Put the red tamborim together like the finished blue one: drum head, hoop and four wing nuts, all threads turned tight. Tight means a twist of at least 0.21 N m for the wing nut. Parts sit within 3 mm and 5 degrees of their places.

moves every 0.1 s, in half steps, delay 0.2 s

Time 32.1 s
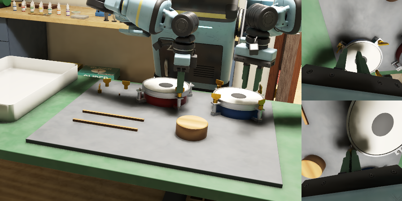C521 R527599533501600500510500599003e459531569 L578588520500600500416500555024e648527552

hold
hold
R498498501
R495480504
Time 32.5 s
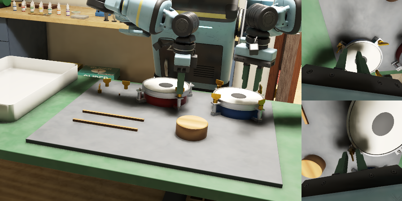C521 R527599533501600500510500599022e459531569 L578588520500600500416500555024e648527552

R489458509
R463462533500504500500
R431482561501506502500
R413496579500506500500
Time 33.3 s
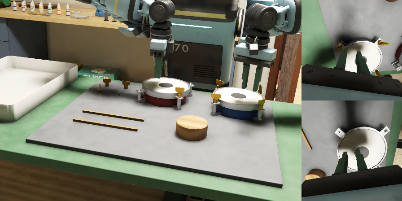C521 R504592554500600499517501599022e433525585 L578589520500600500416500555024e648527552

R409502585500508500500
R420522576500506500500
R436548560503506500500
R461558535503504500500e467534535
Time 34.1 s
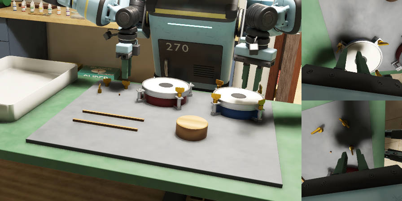C521 R480604576500600500524500597025e410534607 L578588520500600500416500555024e648527552

R500500500
hold
R500512500
R497524500500502500500
R497528500
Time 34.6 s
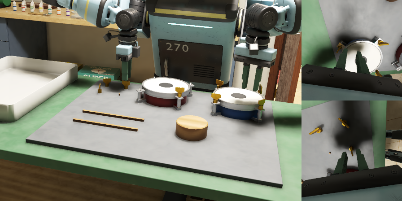C521 R480605576500600500524500597025e410535607 L578588520500600500416500555024e648527552

R499526498
R500516500
hold
hold
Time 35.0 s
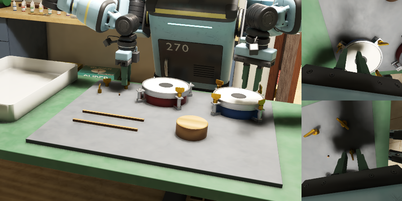C521 R479611576500600500525500597025e410538606 L578588520500600500416500555024e648527552

R500500500500500500475
hold
hold
hold
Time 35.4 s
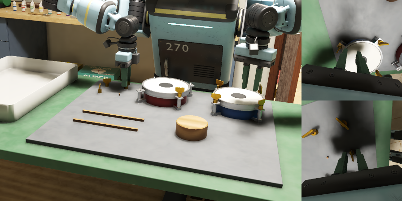C521 R479611576500600500525500597010e410538606 L578588520500600500416500555024e648527552

hold
hold
R501474502500498500500 L478502505500482500500
R506444501500492500500 L455504511500460500500
R518424500500466500500e513458500 L430504519500440500500
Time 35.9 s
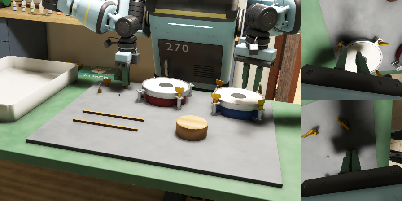C521 R479610576500600500525500597003e410537606 L577589520500600500415500553024e647526551

R535422502500436500500e524454485 L412504523500424500500
R548448505501412502500e532466466 L404506525499414498500
R555480504503398500500e539488450 L399508526499408498503
R559496503502392499500e541498446 L397508525500406500500
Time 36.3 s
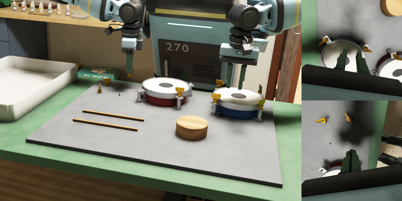C521 R485595577500600499491501600003e414528603 L561590525500600500400500507024e632521546

R559500503502390499500e545502445 L397506525500408500500
R558500504500394500500e545502448 L404504525500414500500
R555502504502402499500e542504453 L415504523498424501500
R542502501500424497500 L436504516498442501500
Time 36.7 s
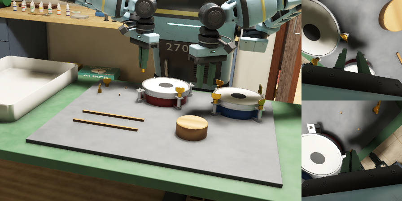C521 R498593577499600500421499562003e424528591 L539591531500600500418500442027e609515543

R530500502499448498500 L455504511500460500500
R514500501500472500500 L477502506500478500500
hold
hold
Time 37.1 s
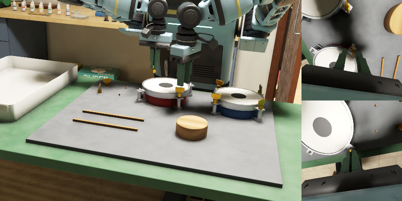C521 R506593578500600500401500515003e430529586 L526592534500600500446500416027e598513545

hold
R499510498 L497514497501506502500
R497518500 L496526495501510502500
R497520500 L499528496500508500500
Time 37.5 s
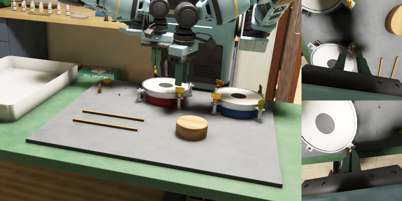C521 R506594578500600500401500514003e430530585 L526592534500600500447500415027e598514544

R499514498 L500522500
R500512500 L500514503
R500512500500508500500
R500508500500548500500e501492502
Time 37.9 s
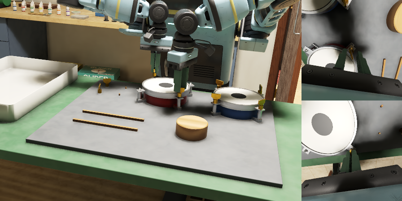C521 R506598578500600500401500514003e429532585 L525598534500600500443500418027e597516543

R501502502500590500500e504480505
R500500500498612501500
R500500500498616501500
R500500500498616501500e507476505
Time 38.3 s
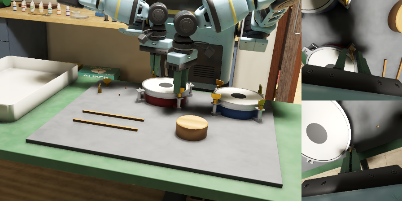C521 R506599578500600500417500556003e430530585 L525598534500600500443500418027e597516543

R500500500498616501500
R502500499498616501500
R502500499500616503500e511474504
R502500499500616503500 Le497496503
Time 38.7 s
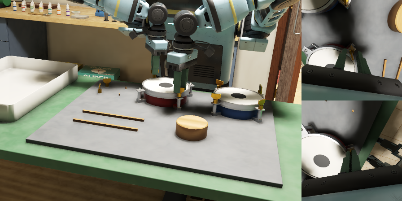C521 R506599578501600500490500599003e430526587 L525598534500600500443500418027e597516543

R502500499500616503500
R500498497498614501500
R500498497498614501500e512472508
R502498499498616501500
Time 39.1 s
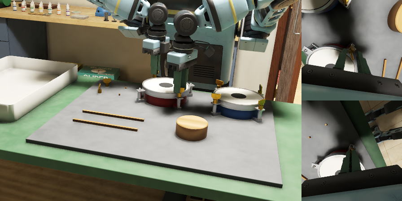C521 R506599578500600500569500572003e432520588 L525598534500600500443500418027e597516543

R502498499498616501500
R500498500500616500500e513470510
R499498498500616500500
R499498498498616501500
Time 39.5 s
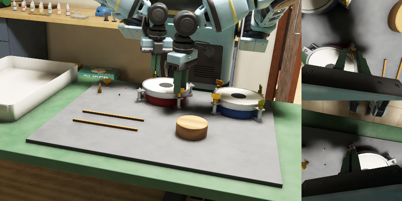C521 R506599578500600500600500494003e435514590 L525598534500600500443500418027e597516543

R500498500498616501500e520466512
R500498500498616501500
R500498500498608501500
R500498500500568500500
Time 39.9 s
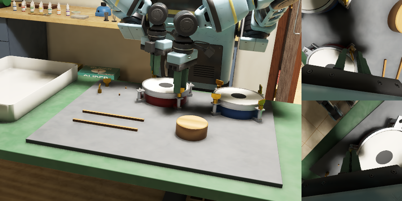C521 R506599578500600500560500420003e438507592 L525598534500600500443500418027e597516543

hold
hold
hold
R500498500501500502540 L500500500500500500473
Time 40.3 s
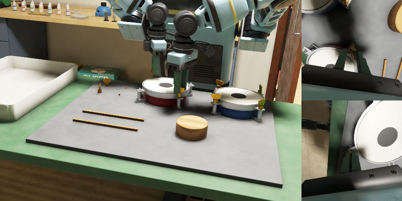C521 R506599578501600500523500403003e440505593 L525598534500600500443500418027e597516543

R500498500501500502540 L499500498
R500498500500498500540e496506498
R500500500500490500529e489518493 L500500500500508500500
R500502500500450500500e471552480 L500500500500548500500
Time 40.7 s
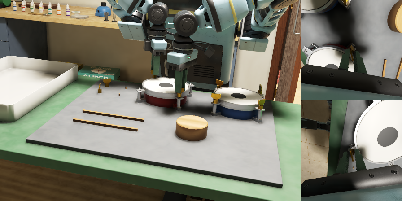C521 R506599578500600500523500403033e440506593 L525598534500600500443500418003e597516543

R500500500500406500500 L500500500500588500500
R500500500500386500500 L500500500500606500500
R500500500500382500500 L500500500501610502500
R500500500502382499500 L500500500501612502500e507524489
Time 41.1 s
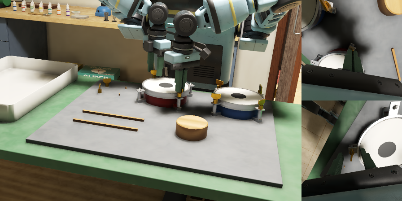C521 R506598578500600500573500432047e434516589 L525598534500600500409500459002e599520541

R500500500502382499500 L500502500500610500500
R500500500500380500500e492522494 L500502500500610500500
R500500500500380500500 L500502500501610502500
R500500500500382500500e495520494 L500502500501612502500
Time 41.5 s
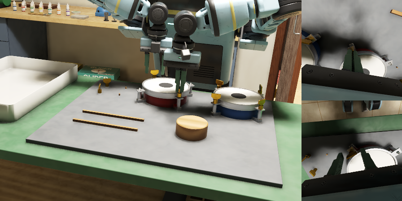C521 R506598578500600500599500514047e432522587 L525598534500600500408500540002e600525539

R500500500500382500500 L500502500502612499500
R500500500502380499500e496520495 L500502500500610500500
R500502500503380500500 L500502500501610502500e503518495
R500500500500382500500 L500502500502610499500
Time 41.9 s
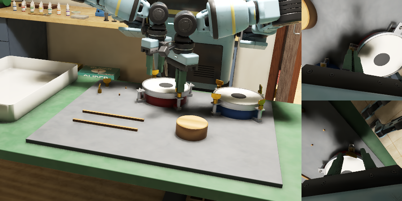C521 R506598578500600500551500586047e430527586 L525598534500600500468500595002e602530537

R500500500500382500500 L500502500500610500500
R499500498502382499500e496520495 L500502500501612502500e503516497
R500500500503382500500 L500502500501612502500
R500500500500380500500e499518496 L500502500501610502500
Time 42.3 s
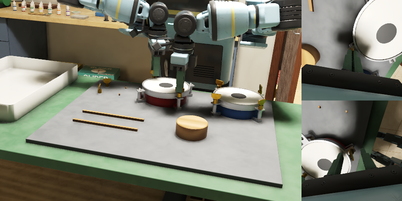C521 R506598578500600500465500594047e429532585 L525598534500600500549500587002e602534536

R500500500500380500500 L500502500501610502500
R500500500502382499500e500516497 L500502500503610500500
R500500500503382500500 L500502500503612500500
R500500500500382500500e499516496 L500502500501612502500e500510500
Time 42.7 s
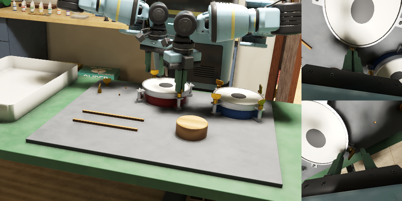C521 R506598578500600500405500531047e429536584 L525598534500600500597500523002e602538535

R500500500500380500500 L500502500501610502500
R500500500500380500500e497516497 L500502500502610499500
R499500498503382500481 L500502500502610499500
R500500500501382502500e499514496 L500502500500612500500
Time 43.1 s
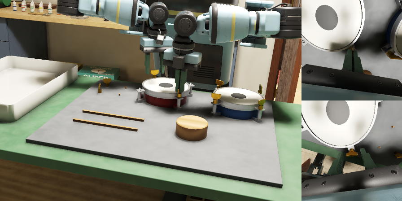C521 R506598578500600500416500445047e428540583 L525598534500600500583500444002e603540534

R500502500500390500500 L500502500501604502500
R500500500500430500500 L500502500502564499500
R500500500500474500500 L500502500502522499500
L500502500500504500500
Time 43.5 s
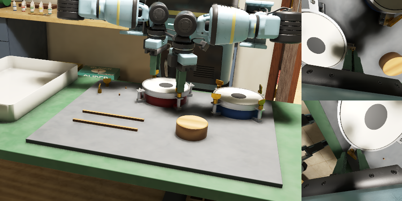C521 R506598578500600500475500403028e428543583 L525598534500600500528500404002e603543534

hold
hold
hold
R500500497500502500472 L500502500500498500540
L500502500500498500540
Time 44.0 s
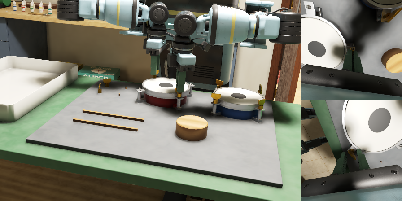C521 R506598578500600499477500403028e428543582 L525598534500600500526500403002e603543534

R500500497 L498502501500500500537
R500500497500508500500e503494500 L498500501500492500500
R502500499500550500500e501486502 L500500500500450500500
R502500499500594500500 L499500498500406500500e498486501
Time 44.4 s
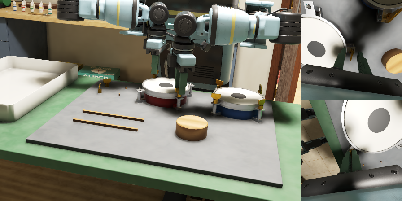C521 R506598578500600500475500403003e428543582 L525598534500600500527500404045e603543534

R502500499500614500500 L500500500500386500500
R500500500498618501500 L500498500500382500500
R500500500498618501500e501482504 L502500499500380500500e501482502
R500500500498618501500 L502500499499380498500
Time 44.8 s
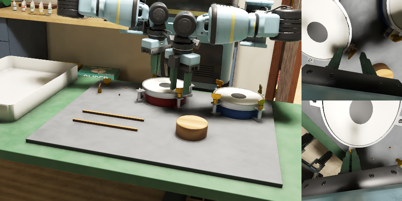C521 R506598578500600500420500441003e429540583 L525598534500600500582500443046e603541534

R500500500497618500500 L500500500499382498500
R502500499497618500500e501480504 L498498501500382500500
R502500499498618501500 L500500500500382500500
R502500499498618501500e504478505 L502500499500382500500e497482503
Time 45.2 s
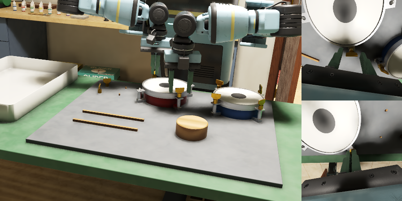C521 R506598578500600500403500525003e429536584 L525598534500600500596500528046e602537535

R502500499498618501500 L502500499500382500500
R502500499498618501500e505478503 L500500500500382500500
R500500497497618503500 L500500500500380500500
R500500497497618503500e507476505 L500500500499380498500e497476505
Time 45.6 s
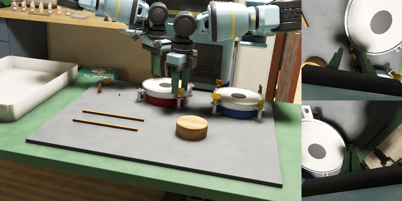C521 R506598578501600501458500591003e429532585 L525598534500600500539500592046e602533536

R500500497498618501500 L502500499499382498500
R500500497498618501500e508478504 L500500500500382500500
R500500497498618501500 L500500500500382500500
R502500499498618501500e509474505 L500500500499382498500
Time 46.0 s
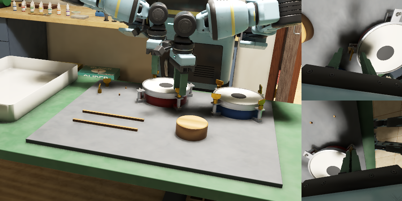C521 R506599578501600500544500590003e430527586 L525598534500600500452500588046e601529537

R502500499498620501500 L500500500499382498500e493472511
R502500499500620500500 L502500499500382500500
R500500497500618500500 L502500499500382500500
R499500498498618501500e511472507 L500500500500380500500e490472513
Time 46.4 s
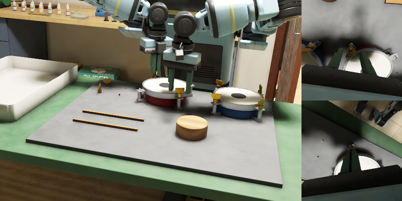C521 R506599578500600500597500522003e432522587 L525598534500600500402500518046e600524539

R499500498498618501500 L499498498499380498500
R499500498498618501500e515470509 L500500500500382500481
R499500498498618501500 L500502500500382500500
R499500498498610501500 L500500500500390500500
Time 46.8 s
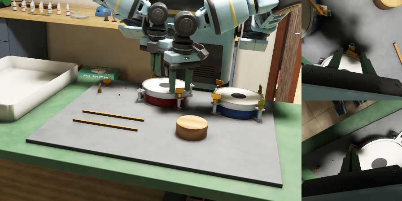C521 R506599578500600500579500439003e434516589 L525598534500600500424500434046e598518542

R499500498498568501500e511478507 L499498498500432500500
R500500500500524503500 L500500500502476499500
hold
L500500500500500500500
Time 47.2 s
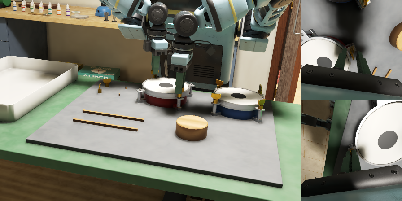C521 R506599578501600500528499404003e436512590 L525598534499600500478500402027e596514544

R500500500500500500500
hold
hold
R500500500500500500540 L502500499500502500472
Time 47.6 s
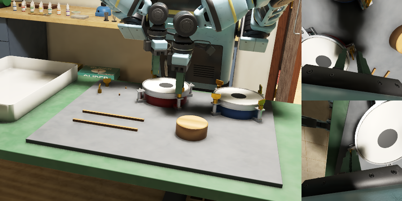C521 R506599578500600500527500404003e436512590 L525598534500600500479500402027e596514544

R500500500500500500540
R500500500500498500534
R500500500500490500500 L500502500500508500500
R500500500500450500500 L500502500500548500500
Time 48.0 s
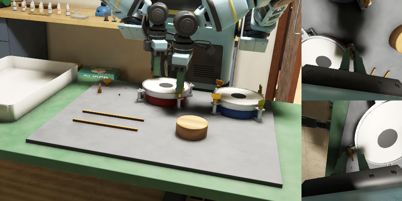C521 R506599578500600500528500404041e436512590 L525598533500600500478500402003e596514544

R500500500500406500500 L500502500500594500500e508522488
R499500498500386500500 L500502500500614500500
R500500500501382502500e490524490 L500502500500618500500
R500500500501382502500 L500502500501620502500
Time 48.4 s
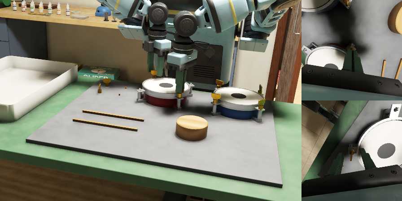C521 R506599578500600500576500435047e434517589 L525598533500600500428500430002e598518542

R500500500502382499500e492524494 L500502500501620502500
R500502500502382499500 L500502500500618500500
R500500500500380500500e492522494 L500502500500618500500e505522491
R500500500500380500500 L500502500503618500500
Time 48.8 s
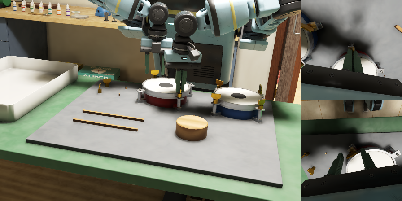C521 R506599578500600500598500518047e432523587 L525598533500600500401500512002e600525539

R500500500502382499500e493522495 L500502500503618500500
R500502500503382500500 L500502500501618502500
R500500500500382500500e496520495 L500502500500618500500e502520493
R500500500500380500500 L500502500500618500500
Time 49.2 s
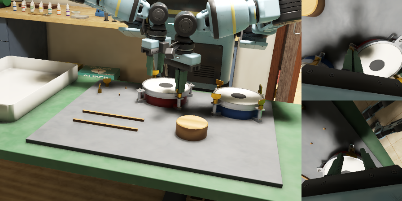C521 R506599578500600500547500588047e430528586 L525598533500600500447500585002e602530537

R500500500502380499500e495518497 L500502500501618502500
R499502498503382500500 L500502500501620502500
R499500498500382500500 L500502500501618502500e502516496
R500500500500382500500e497516497 L500502500501618502500
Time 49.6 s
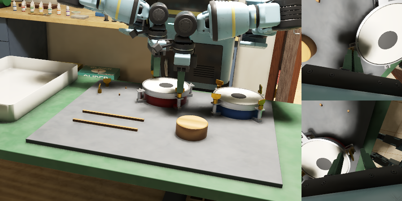C521 R506599578500600500461500592047e430532585 L525598533500600500532500595002e602534536

R501500502502380499500 L500502500501618502500
R500500500503380500500e499516496 L500502500503618500500
R499500498500382500500 L500502500503618500500
R502500499500382500500 L500502500501620502500
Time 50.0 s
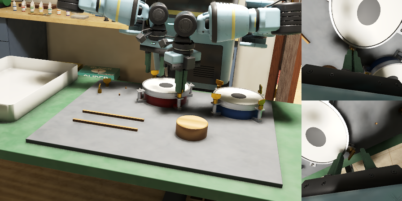C521 R506599578500600500404500527047e429536584 L525598533500600500594500535002e603537535

R500502500501382502500e501516494 L500502500501620502500e502512499
R500500500503380500500 L500502500502618499500
R500500500502386499481e497510500 L500502500502612499500
R500500500500414500500 L500502500502586499500
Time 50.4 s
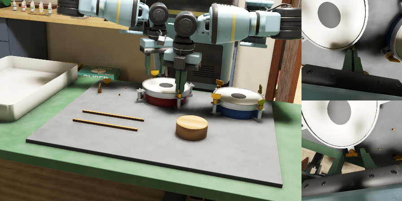C521 R506599578500600500419500442047e429540583 L525598533499600500586500449002e603540534

R500500500500444500500 L500502500500556500500
R500500500500460500500 L500502500500540500500
R500500500500462500500 L500502500502538499500
R500500500500462500500 L500502500500538500500
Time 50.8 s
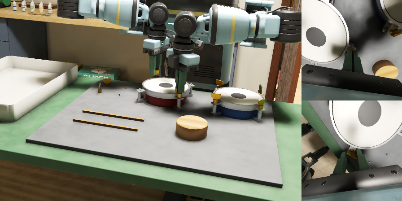C521 R506599578500600500457500410028e428542583 L525598533499600500551500414002e603542534

R502500499500464500500 L500502500500536500500
R500500500500476500500 L500502500500524500500
R500500500
hold
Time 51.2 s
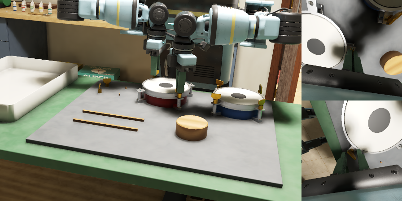C521 R506599578500600500480500402028e428543582 L525598533500600500529500404002e603543534

hold
R502500499500502500472 L500502500500500500540
L500502500500498500540
L500502500500498500534
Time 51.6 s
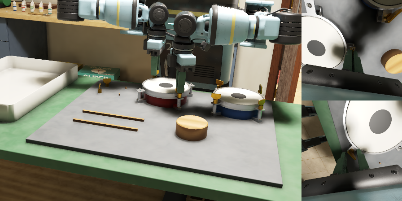C521 R506599578500600500480500402018e428543582 L525598533500600500528500404012e603543534

R500500500500508500500 L500500500500490500500e500490500
R500500500500550500500e500486503 L500500500500450500500
R500500500500594500500 L500498500500408500500
R500500500498614501500 L500500500500386500500
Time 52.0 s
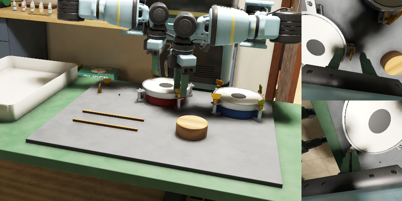C521 R506599578500600500465500406003e429542582 L525599533500600500543500410046e603542534

R500500500498618501500e504480502 L500500500500382500500
R500500500500620500500 L500498500500382500500
R500500500500620500500 L500500500499382498500
R500500500498620501500e503482503 L500502500499382498500e497484503
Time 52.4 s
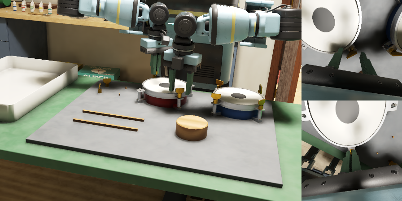C521 R506599577500600500406500467003e429539583 L525598533499600500597501475046e603540534

R500500500498620501500 L500500500500382500500
R501500502498618501500e503482503 L501498502500382500500
R502500499497618500500 L500500500500382500500e498482504
R502500499498620501500 L500500500500382500500
